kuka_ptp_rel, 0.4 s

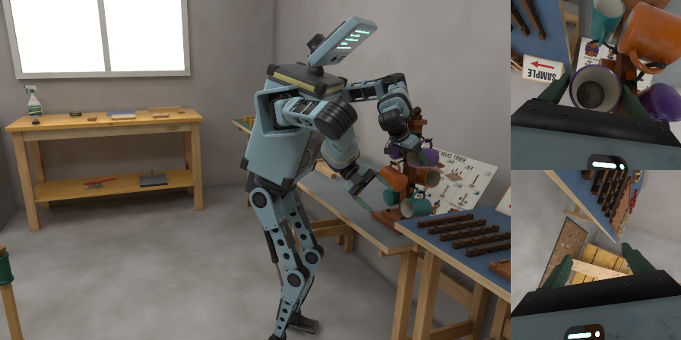R joints 118 44 -146 142 8 -101 23, 413 -301 231, 81 -34 -47, 56 24 79, 90. L joints 121 -6 -109 87 77 -100 -44, 488 -8 309, 45 46 -76, -71 70 1, 90. Torso joints 474. Base. Camera 584 -1564 706, -43 85 -29, 89 45 0

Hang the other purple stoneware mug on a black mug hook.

R: PTP_REL {A1 -0.27, A2 -0.09, A3 -0.04, A4 -0.17, A5 -0.06, A6 0.06, A7 0.09}
L: PTP_REL {A1 5.31, A2 -3.31, A3 1.75, A4 -0.23, A5 6.30, A6 -1.51, A7 1.02}
SET_torso({t1 0.9})
